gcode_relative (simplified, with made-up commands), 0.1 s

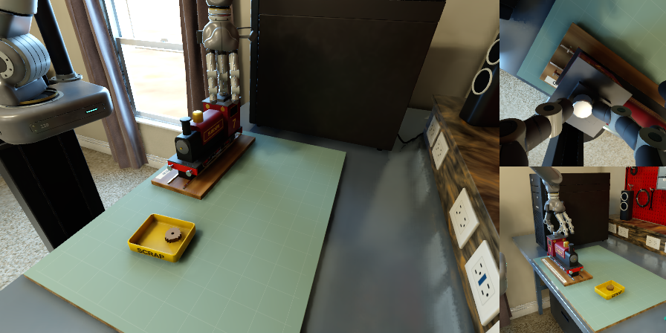R 445 355 217, 0 0 -100, 65 -76 0, 20, tips 0 -23 175, 30 94 176, 0 20 178, -30 95 176. Base. Camera 938 -273 456, -44 71 -55, 84 54 2

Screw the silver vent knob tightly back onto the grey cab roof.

G91 G1 X0.0 Y0.0 Z0.0 A0.0 B0.0 C-10.9 S4.7
